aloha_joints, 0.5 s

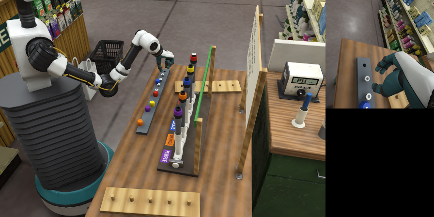R joints 48 3 98 14 -104 -12, 605 -215 76, 0 0 -100, 95 31 0, 31, tips 15 24 125, 24 69 125, 7 70 125, -10 40 66, -22 39 59. Torso joints 267. Base. Camera 31 -1376 906, 33 68 -65, 89 -46 -3
[0.835, 0.052, 1.708, 0.244, -1.813, -0.208, 0.32, 0.015, 0.024, 0.125, 0.024, 0.069, 0.125, 0.007, 0.070, 0.125, -0.010, 0.040, 0.066, -0.022, 0.039, 0.059, 0.267, 0.000, 0.000, 0.000]

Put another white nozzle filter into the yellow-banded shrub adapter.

[0.773, 0.025, 1.724, 0.227, -1.772, -0.234, 0.32, 0.015, 0.024, 0.125, 0.024, 0.069, 0.125, 0.007, 0.071, 0.125, -0.010, 0.041, 0.065, -0.021, 0.039, 0.059, 0.267, 0.000, 0.000, 0.000]
